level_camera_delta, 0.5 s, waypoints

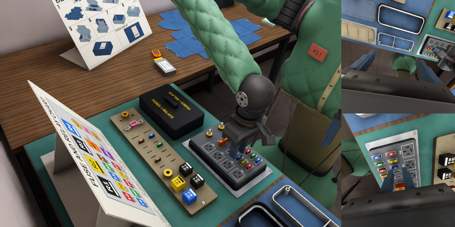R 207 617 522, 0 100 1, -80 0 -60, 24. L 356 407 329, 0 100 0, -62 0 79, 110. Camera 686, 2 68 74, 100 -3 0

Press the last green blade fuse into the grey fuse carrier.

R315496547500500500500 L500500500500500500500
